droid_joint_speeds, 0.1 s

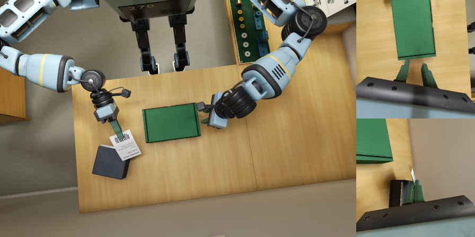R joints 121 54 -112 128 16 -56 2, 563 -184 1039, 88 23 -42, 41 10 91, 0. L joints 114 38 -89 93 -76 75 123, 533 128 1015, 1 -36 -93, -94 32 -13, 32. Torso joints 446. Base. Camera 635 16 1827, -13 1 -99, 14 99 0

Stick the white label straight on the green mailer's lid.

[0.05, 0.08, -0.07, -0.12, 0.05, 0.79, -0.37, 1.00, 0.00, 0.00, 0.00, -0.01, 0.00, 0.00, 0.00, 0.71, 0.000, 0.000, 0.000, 0.00]
